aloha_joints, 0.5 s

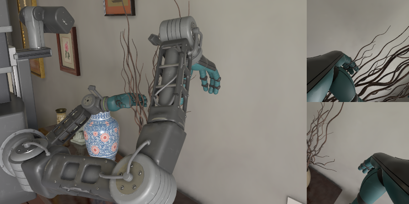R joints 104 74 -56 105 97 -93 30, 460 -350 1502, 6 19 -98, 99 14 9, 96, tips 15 -12 123, 21 106 124, 4 106 125, -13 107 122. L joints 22 22 -6 111 91 -49 44, 550 100 1354, -9 -99 7, -99 8 -11, 79, tips 15 0 124, 21 -94 125, 4 -94 125, -13 -94 122. Torso joints 590. Base. Camera -188 -1050 1775, 56 77 -30, 80 -59 -3
[0.387, 0.393, -0.102, 1.937, 1.583, -0.851, 0.770, 0.82, 0.015, 0.000, 0.124, 0.021, -0.094, 0.125, 0.004, -0.094, 0.125, -0.013, -0.094, 0.122, 1.818, 1.298, -0.973, 1.833, 1.700, -1.622, 0.518, 1.00, 0.015, -0.012, 0.123, 0.021, 0.106, 0.124, 0.004, 0.106, 0.125, -0.013, 0.107, 0.122, 0.590, 0.000, 0.000, 0.000]

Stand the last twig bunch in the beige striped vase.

[0.378, 0.458, 0.044, 1.849, 1.758, -0.975, 0.661, 0.82, 0.015, 0.000, 0.124, 0.021, -0.094, 0.125, 0.004, -0.094, 0.125, -0.013, -0.094, 0.122, 1.818, 1.298, -0.973, 1.833, 1.700, -1.622, 0.518, 1.00, 0.015, -0.012, 0.123, 0.021, 0.106, 0.124, 0.004, 0.106, 0.125, -0.013, 0.107, 0.122, 0.590, 0.000, 0.000, 0.000]
